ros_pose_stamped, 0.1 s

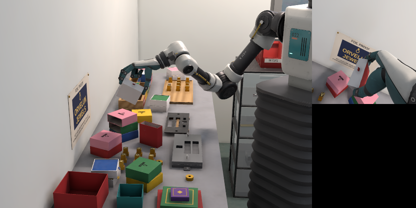R 532 -410 256, 48 -6 -88, 68 -60 42, 80, tips 15 -1 125, 23 94 125, 6 95 126, -10 43 56, -22 42 51. Base. Camera 1357 904 738, -55 -77 -34, -81 58 0
pose: {position: {x: 0.5320, y: -0.4103, z: 0.2559}, orientation: {x: 0.869, y: 0.427, z: 0.207, w: 0.139}}
gripper: {position: 0.0801}
thumb: {thumb_x: 0.0150, thumb_y: -0.0006, thumb_z: 0.1246}
index: {index_x: 0.0234, index_y: 0.0942, index_z: 0.1255}
middle: {middle_x: 0.0061, middle_y: 0.0947, middle_z: 0.1255}
ring: {ring_x: -0.0101, ring_y: 0.0434, ring_z: 0.0557}
little: {little_x: -0.0219, little_y: 0.0417, little_z: 0.0510}
base: {forward: 0.0000, left: 0.0000, turn_left: 0.000}

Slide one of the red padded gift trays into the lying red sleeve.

pose: {position: {x: 0.5075, y: -0.4139, z: 0.2553}, orientation: {x: 0.884, y: 0.353, z: 0.283, w: 0.113}}
gripper: {position: 0.0651}
thumb: {thumb_x: 0.0148, thumb_y: 0.0131, thumb_z: 0.1254}
index: {index_x: 0.0235, index_y: 0.0865, index_z: 0.1263}
middle: {middle_x: 0.0060, middle_y: 0.0884, middle_z: 0.1254}
ring: {ring_x: -0.0103, ring_y: 0.0437, ring_z: 0.0555}
little: {little_x: -0.0213, little_y: 0.0413, little_z: 0.0518}
